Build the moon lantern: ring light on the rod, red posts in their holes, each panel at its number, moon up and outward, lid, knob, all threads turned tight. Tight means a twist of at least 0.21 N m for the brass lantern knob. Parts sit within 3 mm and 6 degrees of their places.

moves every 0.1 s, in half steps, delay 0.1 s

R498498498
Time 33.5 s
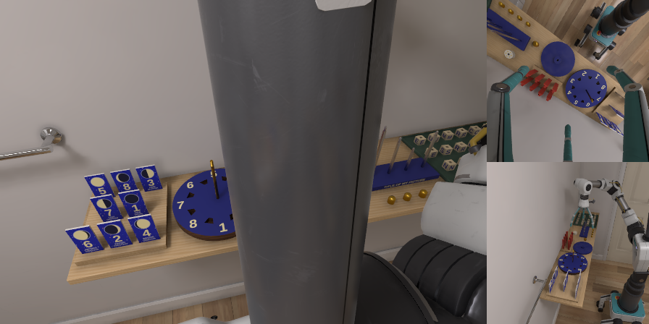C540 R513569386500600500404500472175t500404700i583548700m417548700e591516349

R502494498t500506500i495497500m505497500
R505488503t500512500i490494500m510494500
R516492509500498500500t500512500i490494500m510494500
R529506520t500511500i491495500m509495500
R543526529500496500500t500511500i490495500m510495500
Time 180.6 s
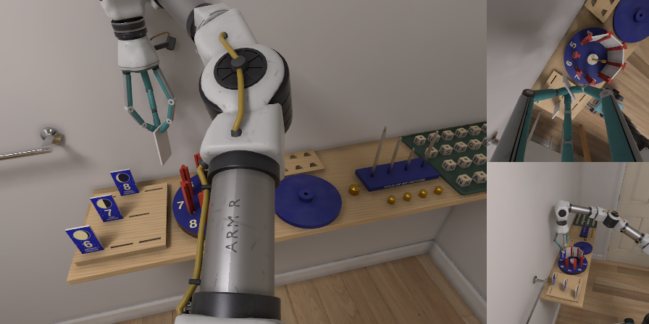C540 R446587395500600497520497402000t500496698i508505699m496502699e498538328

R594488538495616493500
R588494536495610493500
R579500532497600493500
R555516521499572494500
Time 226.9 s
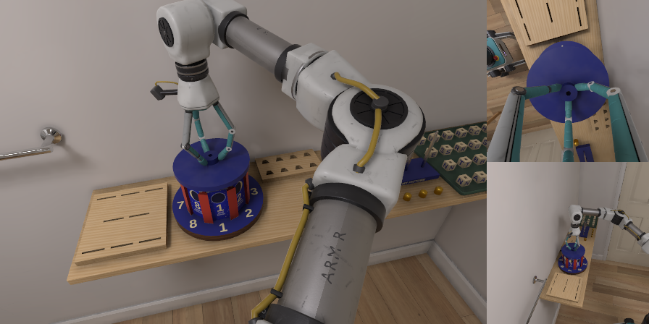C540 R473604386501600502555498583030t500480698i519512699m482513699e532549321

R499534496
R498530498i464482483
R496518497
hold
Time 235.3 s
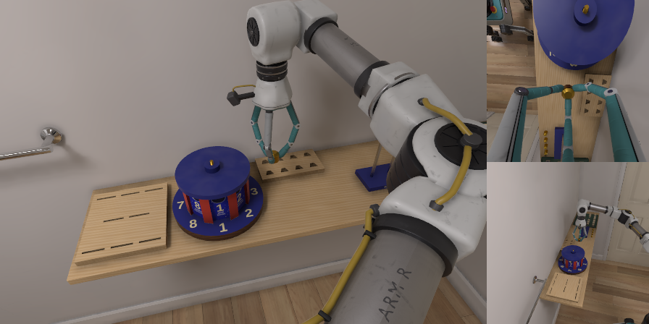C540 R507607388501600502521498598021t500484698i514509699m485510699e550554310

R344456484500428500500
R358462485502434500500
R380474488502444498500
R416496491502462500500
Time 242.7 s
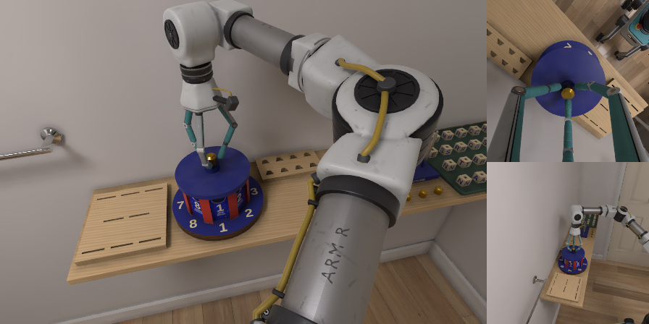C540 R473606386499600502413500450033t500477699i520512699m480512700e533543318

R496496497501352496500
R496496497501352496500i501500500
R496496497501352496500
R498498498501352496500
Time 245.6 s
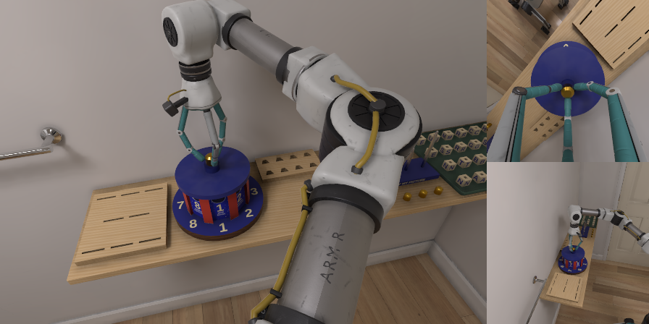C540 R473605387500600500458500591027t500480700i517510699m484509700e532550321

Rt500499500i496497500m505497500
R498498498500504500500t500504499i496497499m505497499
R498498498500522500500t500511496i487493495m513492494
R499498496500546500500t500519493i478488490m521488490
R499498496500584500500t500520493i476487489m524486489
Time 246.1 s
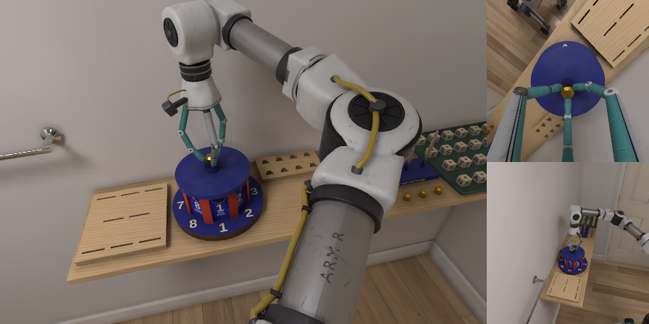C540 R473605387500600500464500593022t500482699i516509700m486508700e532551322

R496496497500614500500
R496496497500634500500i476487490e498492500
R496496497500642500500m523485490
R496496497500644498500
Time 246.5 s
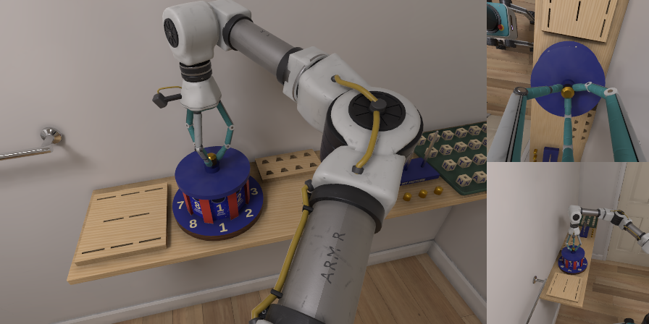C540 R473606386500600500527500596021t500482699i515508699m486508699e532550321

R496496497500646500500
R496496497500646500500
R498496498502646500500
R498496500502644500500
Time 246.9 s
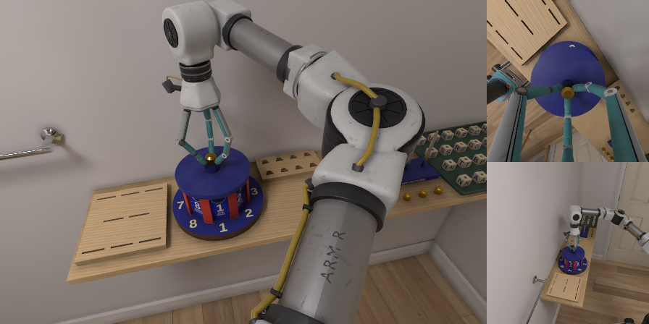C540 R473606386500600500590500544021t500483699i515509699m486508699e532549321

R498496500500644500500
R498496500500644500500
R498496500500646500500
R498496500500646498500
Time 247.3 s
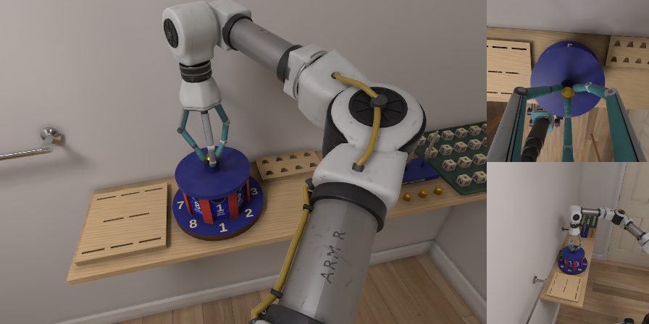C540 R473606386500600500593500464021t500483699i514509699m486508700e532549321

R498496500500646498500e495478493
R498496500500646500500
R498496500502646500500
R500496500502644500500
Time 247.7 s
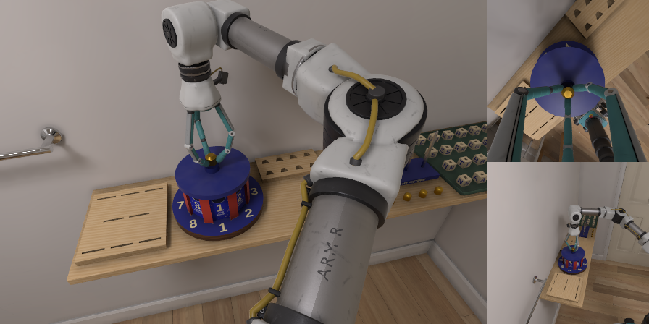C540 R473606386500600500535500406021t500483698i515509699m486508700e531546320

R500496500500644500500e496492499
R500496498500644498500
R500496498500646498500
R500496498500646498500
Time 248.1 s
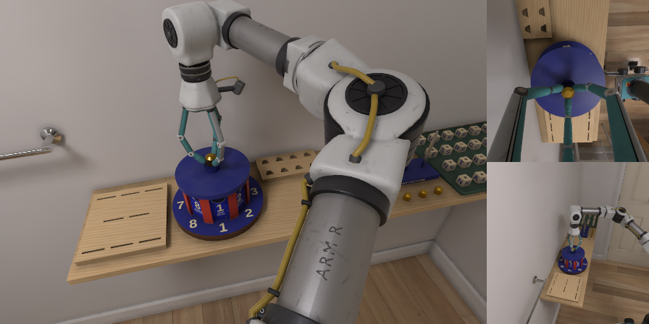C540 R473606386500600500455500411021t500483698i515509699m486509700e531544319

R500496498500646500500e496492499
R500496498500646500500t500517495i477485490m524484489
R498496498500646500500
R498496498500644500500e495486497
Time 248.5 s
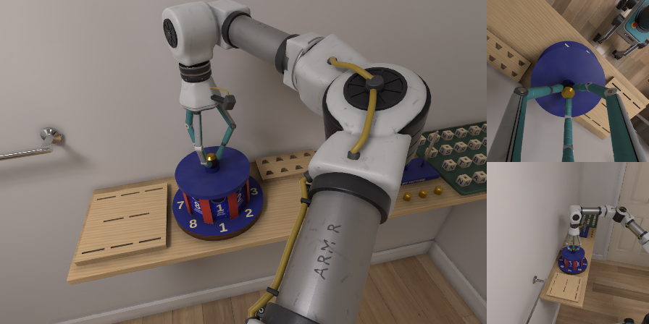C540 R473606386500600500403500475021t500483699i515509699m486509699e531542319

R498496498500640500500
R499496496500624500500
R499496496500600500500t500518494i475487490m522484489
R499496496500564500500
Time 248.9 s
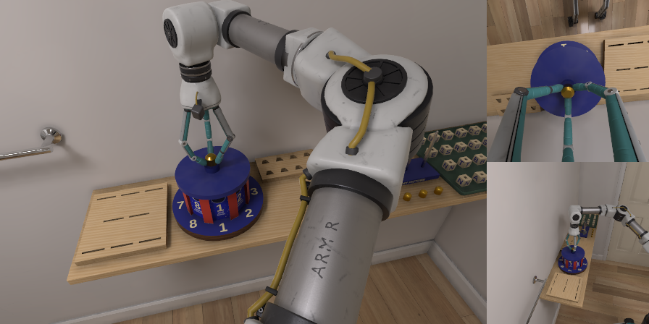C540 R473606387500600500413500550021t500482699i516508699m487508699e531540318

hold
hold
hold
hold
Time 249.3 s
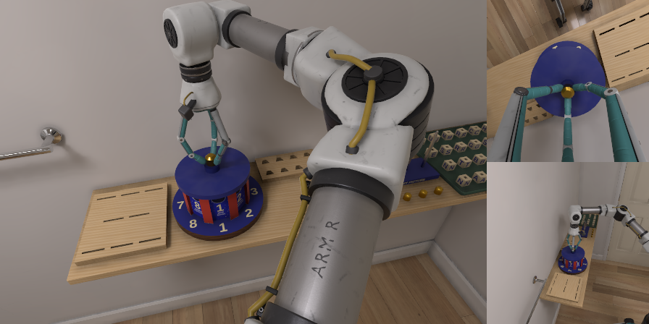C540 R473606387500600500425500566021t500482699i515509699m486508699e531539318

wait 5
R499496496500498498500t500509497i488493495m512492495
R499496496500494498500t500499500i500500501m500500501
R499496496500482500500i501500500m499500500
R499496496500468500500t500499500i501500500m499500500
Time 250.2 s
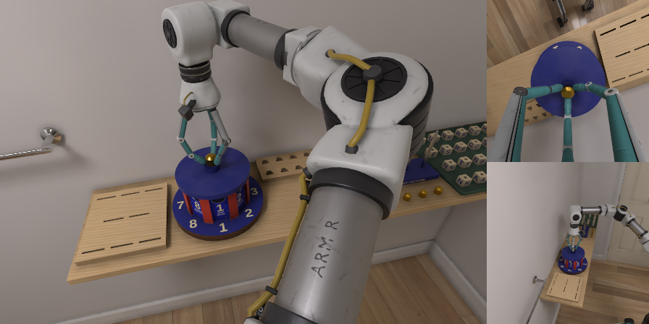C540 R473606386500600500424500565024t500481699i516510700m485509700e531539318

R498496498500444500500t500498500i502501499m499501499
R498496498500418500500t500497500i502501500m499501500
R498496498500390500500t500497500i503501500m498502500
R498498498500372500500t500499500i502501500e499512506
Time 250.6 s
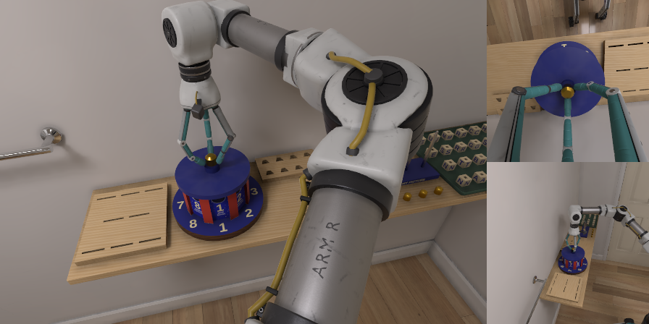C540 R473605386500600500406500535029t500478699i518511699m483510700e531540318

R498496498500360500500m497502500
R498498498500354500500
R499496496502352500500t500499500
R499498496502352500500
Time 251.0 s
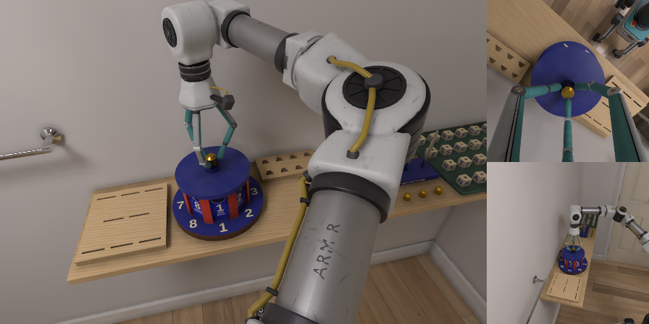C540 R473605386500600500410500457033t500478699i520511699m480512700e531542319

R499496496502354500500e504512503
R498498498500354500500
R498496498500352500500
R498496498500352500500
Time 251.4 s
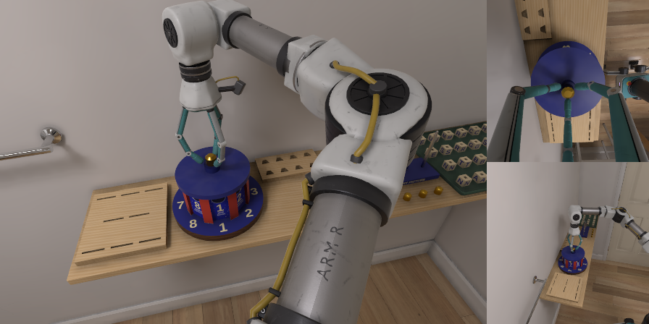C540 R473605386500600500472500404034t500477699i520512699m479512700e532544319

R498496498500352500500
R498498498502354500500e502510502
R498496498502354500500
R499496496502352500500
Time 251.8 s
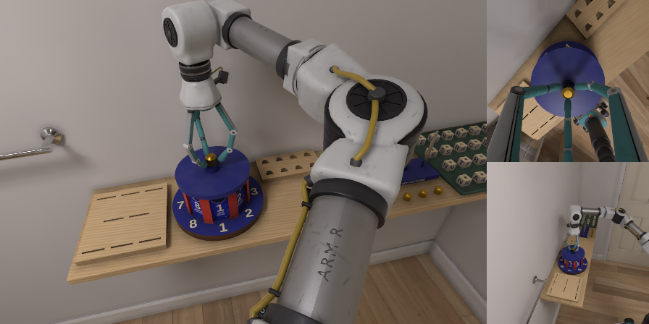C540 R473606386500600500554500416034t500477699i520512699m479512700e532546320

R499496496500352500500
R498498498500352500500
R498498498500352500500e495508503
R498496498500352500500
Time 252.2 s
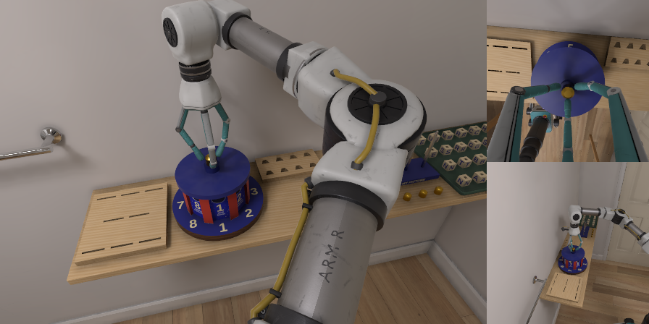C540 R473605386500600500599500486034t500477699i520512699m479512700e532548321

R499496496502354500500
R499496496502354500500
R498498498500354500500
R498498498500352500500
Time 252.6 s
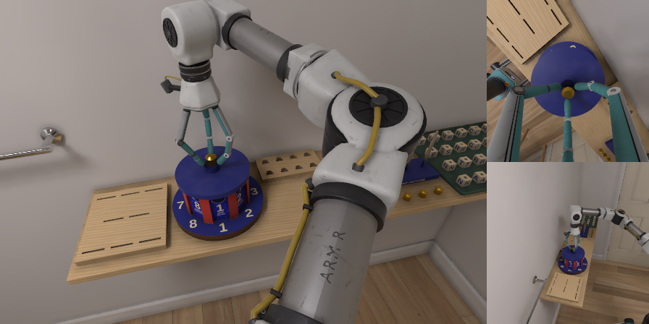C540 R473605386500600500576500565034t500477699i520512699m479512700e532549321

R498496498500352500500e497508505
R498496498500356500500
R498496498500374500500
R498496498500398500500
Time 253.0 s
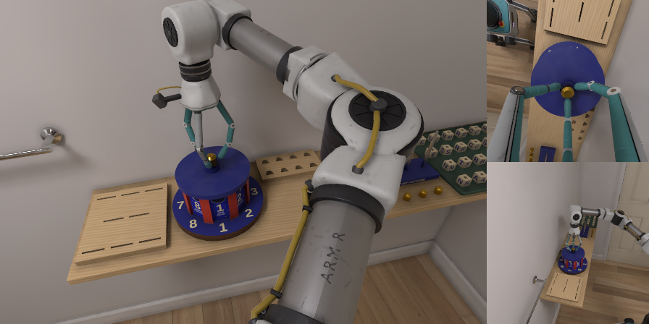C540 R473605386500600500503500600034t500477699i520512699m479512700e532550321

R498498498500436500500
hold
hold
hold
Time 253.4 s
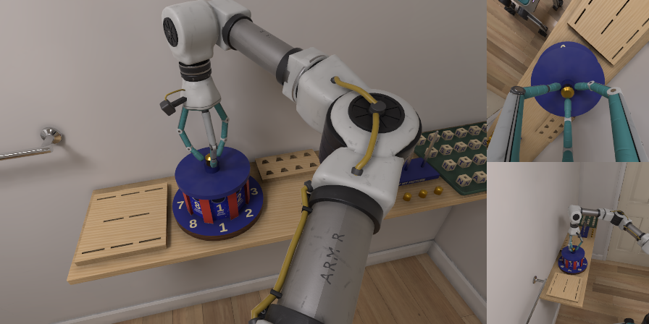C540 R473605386500600500467500594034t500477699i520512699m479512700e532551322

hold
R499498496t500502500i498499500m503498499
Rt500504500i496498500m505497499
R499500496t500504500i496498500m505497500
Rt500504500i496498500m504498500
R498498498t500504500i496497500m500501500
